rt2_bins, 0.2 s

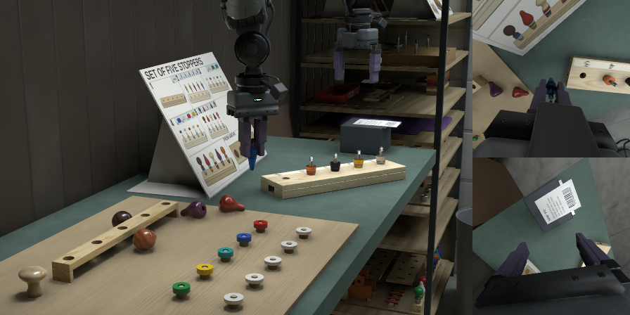R 359 -330 202, 0 0 -100, -96 26 0, 94. L 426 164 105, 0 0 -100, -65 -76 0, 22. Base. Camera -185 1489 439, 43 -87 -23, -90 -44 -1

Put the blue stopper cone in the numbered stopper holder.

0 128 128 128 128 128 128 0 109 99 130 128 128 128 255 128 128 128
